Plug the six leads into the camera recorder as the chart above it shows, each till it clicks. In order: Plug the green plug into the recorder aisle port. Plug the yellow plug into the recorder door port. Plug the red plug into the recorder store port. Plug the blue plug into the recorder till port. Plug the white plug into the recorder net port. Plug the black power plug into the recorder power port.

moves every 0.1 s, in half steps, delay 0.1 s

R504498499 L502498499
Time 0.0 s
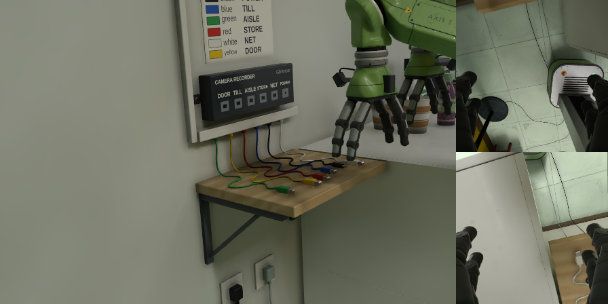C514 R617556543500600500416500446126t518426647i518574647m482574647r482426647e686509512 L565556475500600500584500554126t518574647i518426647m482426647r482574647e634512445

R502492499 L502492499
R502478499e498480501 L504478499e498482501
R502462499e498466501 L504462499e500466500
R504454499e500456500 L504452499e498456501
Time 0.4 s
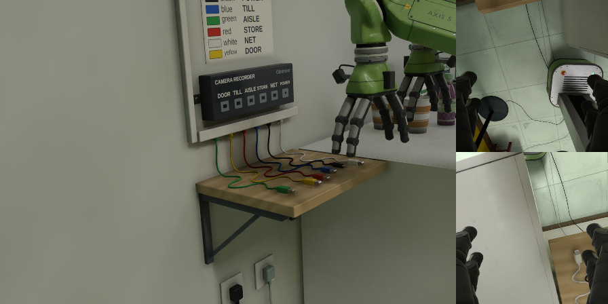C514 R617553543500600500416500446126t518426647i518574647m482574647r482426647e686507513 L565553475500600500584500554126t518574647i518426647m482426647r482574647e634511445

R506460498e500458500 L504458499e498458501
R504470499e500468500 L502470499e498468501
hold
hold
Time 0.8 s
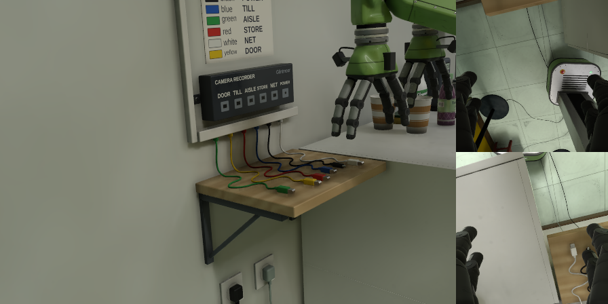C514 R617546543500600500416500446126t518426647i518574647m482574647r482426647e686499512 L565546474500600500584500554126t518574647i518426647m482426647r482574647e634502445

hold
hold
hold
B500501500
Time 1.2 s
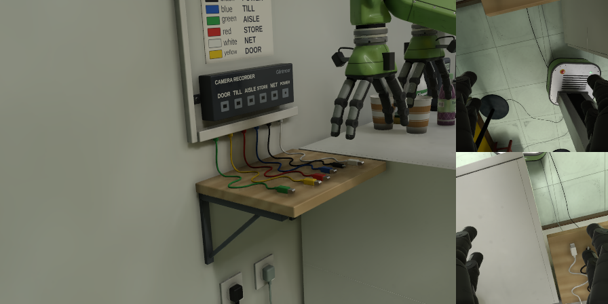C514 R617546543500600500416500446126t518426647i518574647m482574647r482426647e686499513 L565546475500600500584500554126t518574647i518426647m482426647r482574647e634502445

B501507500
L504498499 B501517500
L499500498 B502527500
B503536500
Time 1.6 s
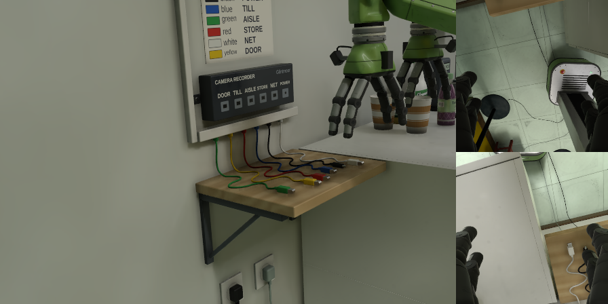C514 R615546542500600500416500446126t518426647i518574647m482574647r482426647e684499511 L563545473500600500584501554126t518574647i518426647m482426647r482574647e631502444

B504544500
B504550499
B504554499
B504557500
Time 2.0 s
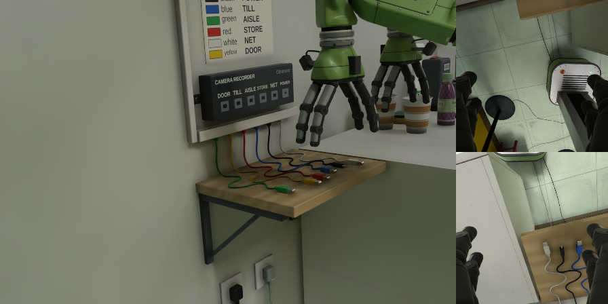C514 R597546533500600500416500446126t518426647i518574647m482574647r482426647e668499503 L545546464500600500584500554126t518574647i518426647m482426647r482574647e616502436

B504558500
B504557500
B504554499
B503550500
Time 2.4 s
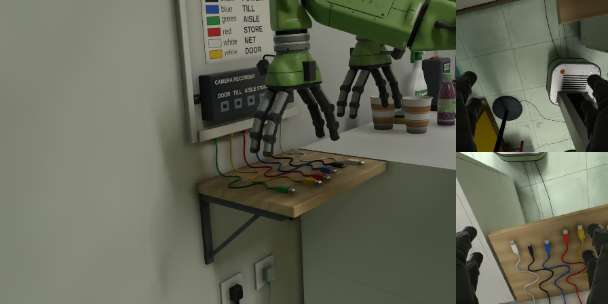C514 R576546521500600500416500446126t518426647i518574647m482574647r482426647e648499492 L524546453500600500584500554126t518574647i518426647m482426647r482574647e595502425

B503543500
B503536500
B502526499
B501517500
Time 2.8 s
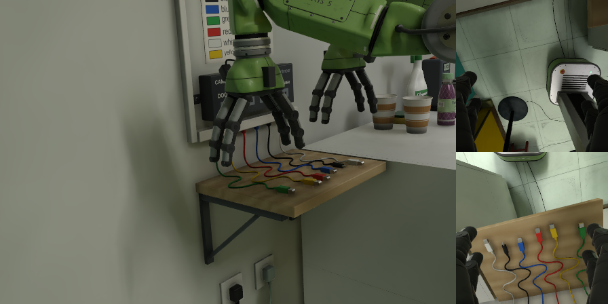C514 R560546513501600500415501447126t518426647i518574647m482574647r482426647e631499483 L508546444500600500584500553126t518574647i518426647m482426647r482574647e579502416

B501508501
B504507509
B509513523
B515524540
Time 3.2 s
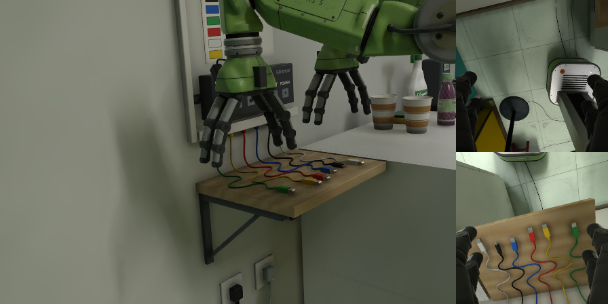C514 R556546511500600500416500445126t518426647i518574647m482574647r482426647e626499481 L505545441500600500584500555126t518574647i518426647m482426647r482574647e575502413

B520533555
B524540565
B526544571
B526545571
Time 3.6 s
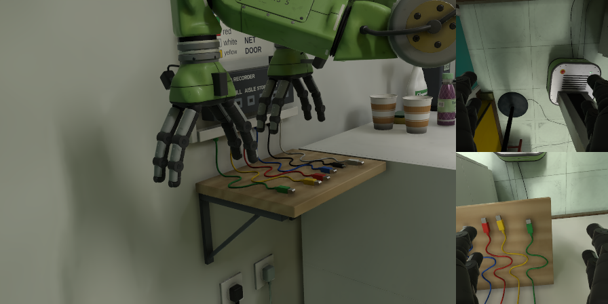C514 R525546495500600500426500433126t518426647i518574647m482574647r482426647e602499477 L486546418500600500574500568126t518574647i518426647m482426647r482574647e561502403

B524542567
B521535558
B516527546
B511517530
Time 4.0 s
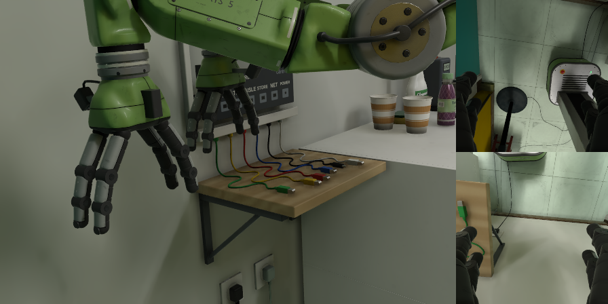C514 R493546470501600500440501420126t518426647i518574647m482574647r482426647e572499467 L468546387500600500560499580126t518574647i518426647m482426647r482574647e546502386

B505508514
hold
hold
hold
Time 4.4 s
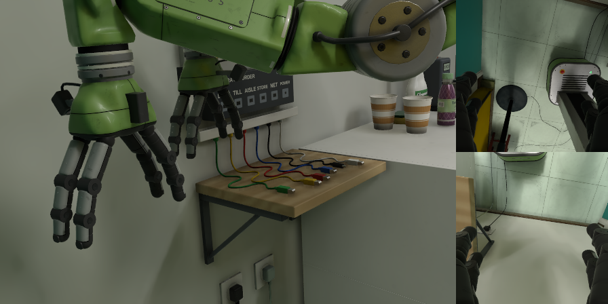C514 R488546465500600500443500418126t518426647i518574647m482574647r482426647e564499463 L467546381500600500557500582126t518574647i518426647m482426647r482574647e542502381

hold
hold
hold
hold
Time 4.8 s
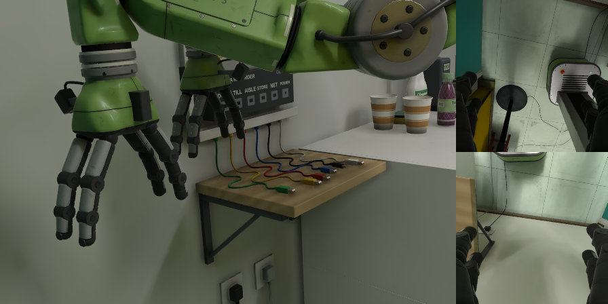C514 R488546465500600500443500418126t518426647i518574647m482574647r482426647e564499463 L467546381500600500557500582126t518574647i518426647m482426647r482574647e542502381

hold
hold
hold
hold
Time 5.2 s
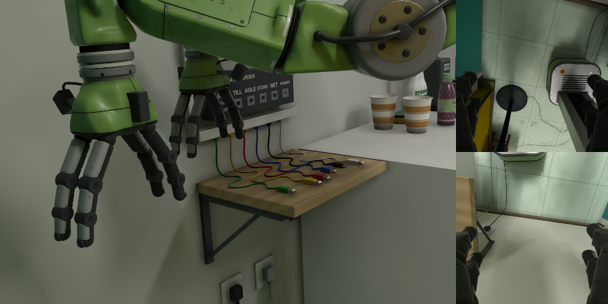C514 R488546465500600500443500418126t518426647i518574647m482574647r482426647e564499463 L467546381500600500557500582126t518574647i518426647m482426647r482574647e542502381

hold
hold
hold
hold
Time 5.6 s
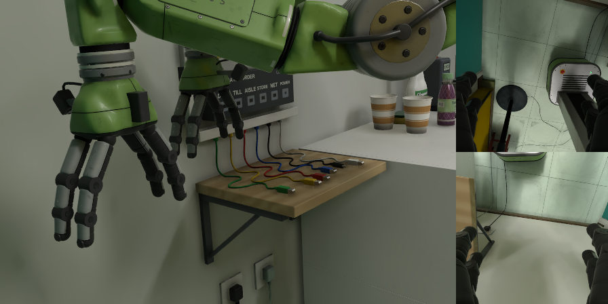C514 R488546465500600500443500418126t518426647i518574647m482574647r482426647e564499463 L467546381500600500557500582126t518574647i518426647m482426647r482574647e542502381

hold
hold
hold
R504500501500496500500t500503500i500497500m500497500r500503500
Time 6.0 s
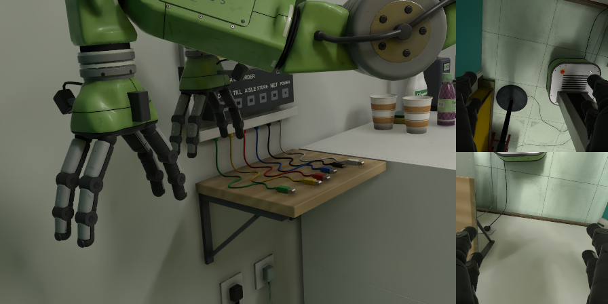C514 R488546465500600500443500418126t518426647i518574647m482574647r482426647e564499463 L467546381500600500557500582126t518574647i518426647m482426647r482574647e542502381

R505500505501490502500t500508500i500492500m500492500r500508500
R509500510499482502500t500512500i500488500m500488500r500512500
R515502517498474501500t500510500i500489500m500489500r500511500
R520504522500462500500t500508500i500489500m500489500r500511500
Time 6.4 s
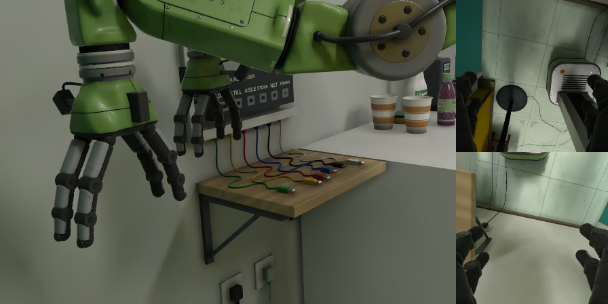C514 R489546466499600500451499413111t518436647i518563647m482563647r482437647e565499464 L467546381500600500557500582126t518574647i518426647m482426647r482574647e542502381

R524506527500452500500t500506500i500489500m500489500r500511500
R527508530500444500500t500505500i500489500m500489500r500511500
R528510536500436500500t500506500i500489500m500489500r500511500
R530510538500430500500t500507500i500489496m500489496r500511496
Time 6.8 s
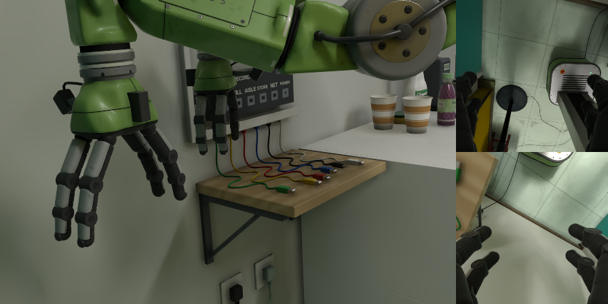C514 R493548472500600499484499401089t518445647i518550647m482550647r482450647e569500466 L467546381500600500557500582126t518574647i518426647m482426647r482574647e542502381

R531510539502426499500t500508500i500489491m500489491r500511491
R533512539502424499500t500508499i500488485m500488485r500512485
R533514541500424500500t500509495i500489487m500489487r500511487
R531516539500426500500t500509491i500491492m500491492r500509492
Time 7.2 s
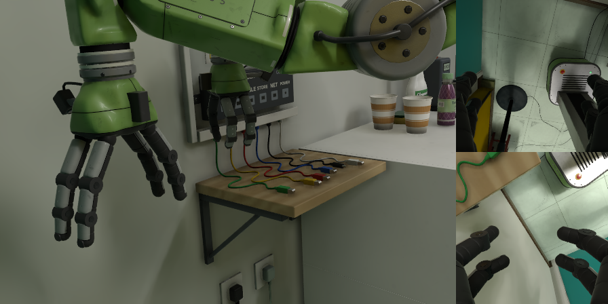C514 R499551480500600500537500407063t518455646i518534635m482534635r482466635e574500468 L467546381500600500557500582126t518574647i518426647m482426647r482574647e542502381

R531516539500426500500t500509489i500497498m500497498r500503498
R531516539500424500500t500512489i500497500m500497500r500503500e523492510 Le498502501
R531516539500424500500t500510492i500498500m500498500r500502500
R531518539500424500500t500507500i500491497m500491497r500509497
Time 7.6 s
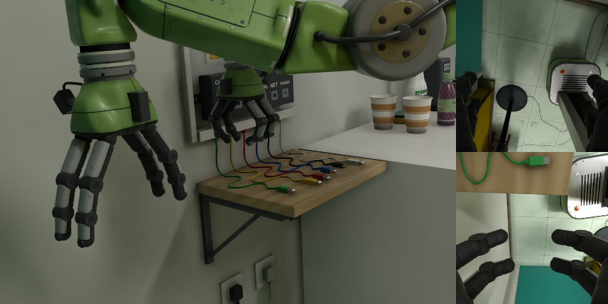C514 R505554488500600499579499439043t518469633i518528631m482528631r482472631e579499470 L467546381500600500557500582126t518574647i518426647m482426647r482574647e542502381

R530522538500424500500t500494504i500499500m500499500r500501500
R530522536501426502500t500498498
R530522536502426501500t500501496
R530524536502424501500
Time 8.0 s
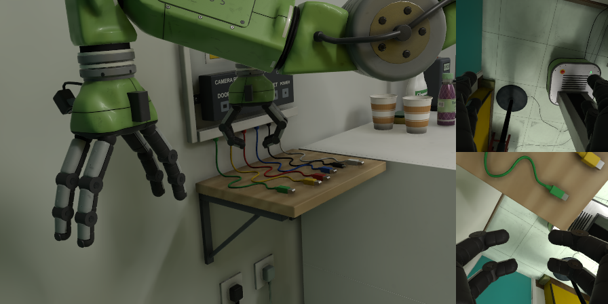C514 R511559496500600499599500489041t518469633i518526631m482526631r482474631e584499472 L467546381500600500557500582126t518574647i518426647m482426647r482574647e542502381

R528526536500424500500
R526526535500426500500t500502500
R525526531500430500500
R523524525500438500500
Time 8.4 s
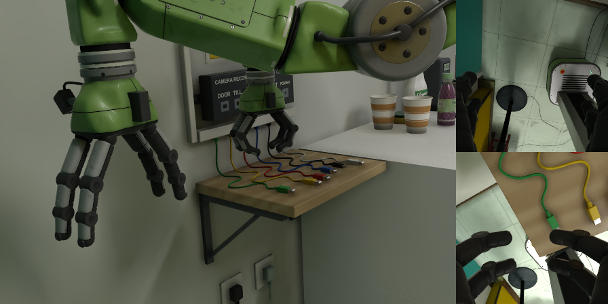C514 R516564503500600500591500541038t518472631i518526631m482526631r482474631e587499473 L467546381500600500557500582126t518574647i518426647m482426647r482574647e542502381

R520522522500448500500
R515518517502458501500
R512514513502466501500
R508510508500478500500
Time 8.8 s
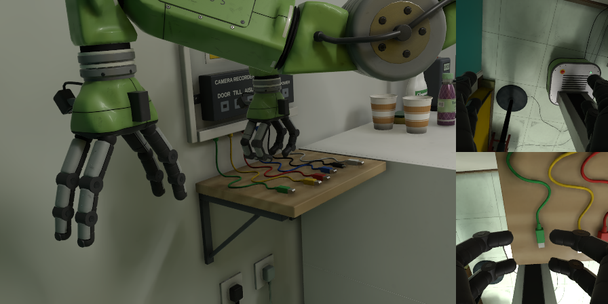C514 R520569507500600500571500570037t518473631i518526631m482527631r482474631e589500474 L467546381500600500557500582126t518574647i518426647m482426647r482574647e542502381

R505506505500486500500
hold
hold
hold
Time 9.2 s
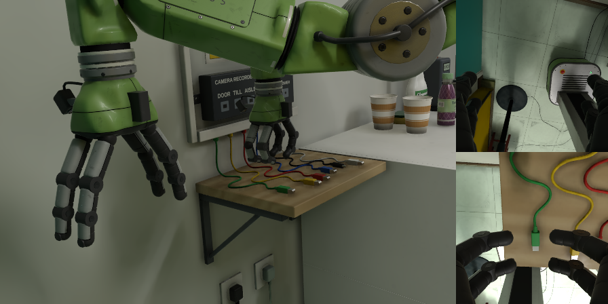C514 R520570508500600500564500576037t518473631i518526631m482527631r482474631e589500474 L467546381500600500557500582126t518574647i518426647m482426647r482574647e542502381

R504498499
hold
Rm500492504r500508504
hold
Rm500492503r500508503
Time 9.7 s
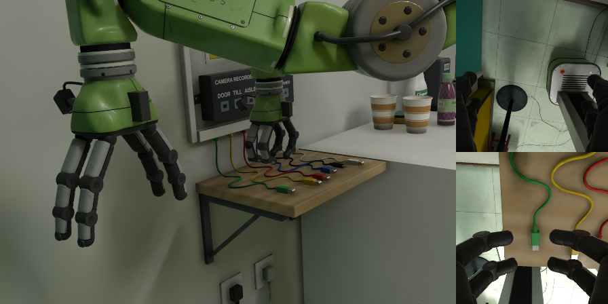C514 R520570508500600500565500576037t518473631i518526631m482524633r482476633e589500474 L467546381500600500557500582126t518574647i518426647m482426647r482574647e542502381

Rm500492503r500508503
Rm500492503r500508503
Rm500492502r500508502
Rm500496503r500504503
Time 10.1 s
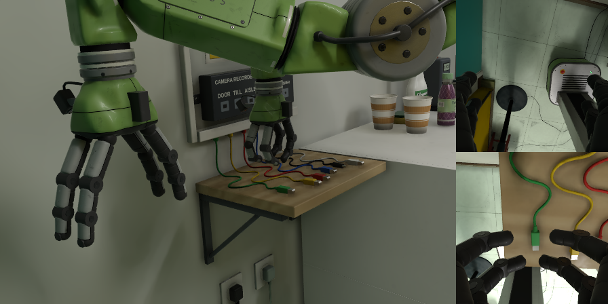C514 R520570508500600500565500576037t518473631i518526631m482514637r482486637e589500474 L467546381500600500557500582126t518574647i518426647m482426647r482574647e542502381

Rm500500504r500500504
Rm500502504r500498504
Rm500504504r500496504
Rm500504504r500496504
Rm500505504r500495504
Rm500504503r500496503
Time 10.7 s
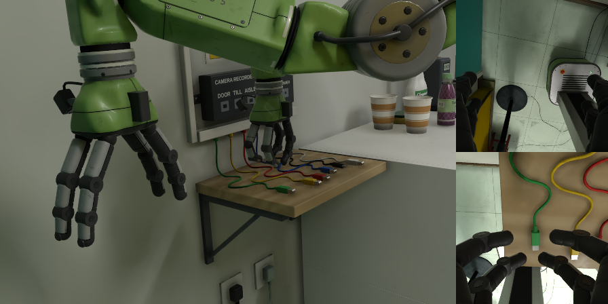C514 R520570508500600500565500576037t518473631i518526631m482516644r482484644e589500474 L467546381500600500557500582126t518574647i518426647m482426647r482574647e542502381

hold
hold
hold
R504498499
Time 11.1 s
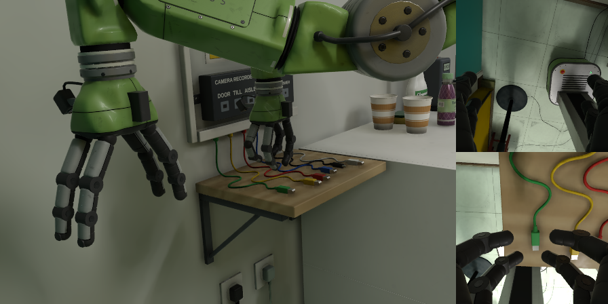C514 R520570508500600500565500576037t518473631i518526631m482520647r482480647e589500474 L467546381500600500557500582126t518574647i518426647m482426647r482574647e542502381

hold
hold
hold
R503518503
R502536508498500501500
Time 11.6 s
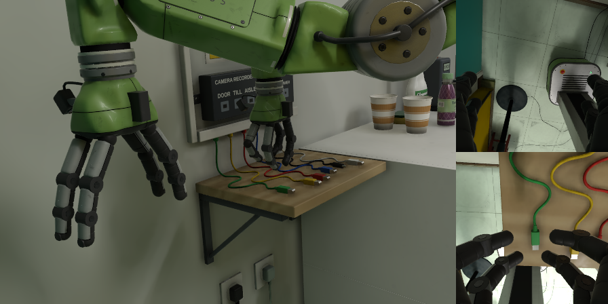C514 R521570508500600500565500576037t518473631i518526631m482520647r482480647e590500474 L467546381500600500557500582126t518574647i518426647m482426647r482574647e542502381

R502550508
R502552508
R503542505
R503528503
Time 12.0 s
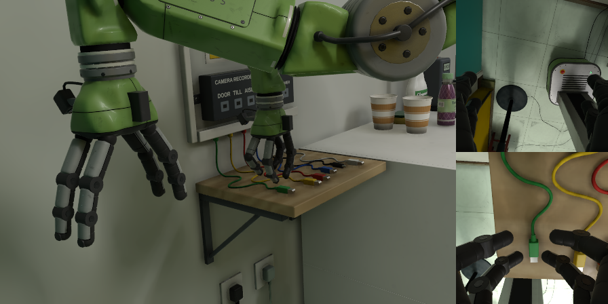C514 R521579510501600499565500576037t518473631i518526631m482520647r482480647e588503476 L467546381500600500557500582126t518574647i518426647m482426647r482574647e542502381

R502516501
R504512499
R502508499
R502506499
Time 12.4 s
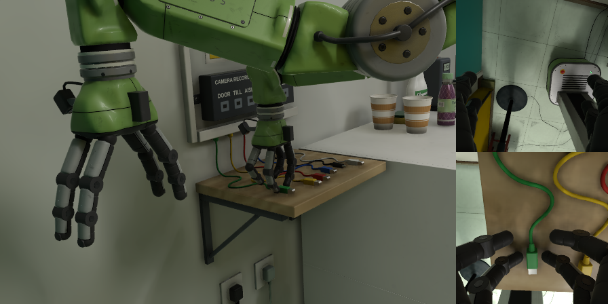C514 R521584510500600499565500576037t518473631i518527631m482520647r482480647e588505476 L467546381500600500557500582126t518574647i518426647m482426647r482574647e542502381

R502504499
hold
Rm500500501
hold
Rr500499501
R502500499
R502496499
Rt500501501
